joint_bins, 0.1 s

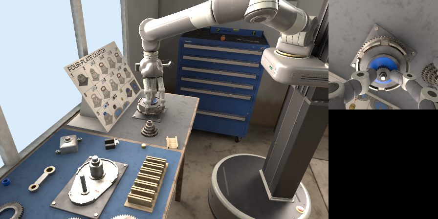R joints -50 70 -63 82 -92 -81 70, 682 156 96, 0 0 -100, -36 93 0, 22, tips 0 -24 174, 30 96 176, 0 21 177, -30 94 176. Torso joints 819. Camera 548 1079 570, 6 -86 -51, -99 -10 4

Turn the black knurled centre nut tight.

128 128 128 128 128 128 151 12 128 128 128 128 128 128 128 128 128 128 128 128 128
